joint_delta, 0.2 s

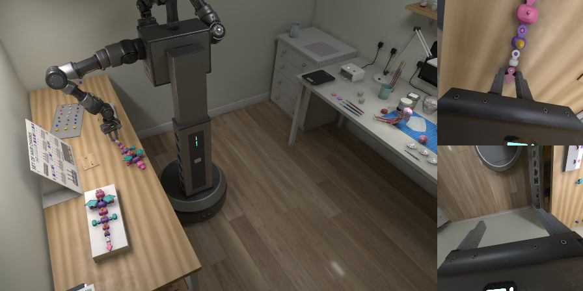R joints 141 -11 -129 99 -33 42 -156, 455 32 417, 0 0 -100, 0 100 0, 110. L joints 30 84 -129 128 12 -42 100, 50 451 16, 0 1 -100, -26 97 1, 24. Torso joints 828. Base. Camera -1542 542 1299, 65 -33 -68, -46 -89 0

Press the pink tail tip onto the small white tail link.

R501499501499500502500500 L501501501499494505503477 T499 B500500500
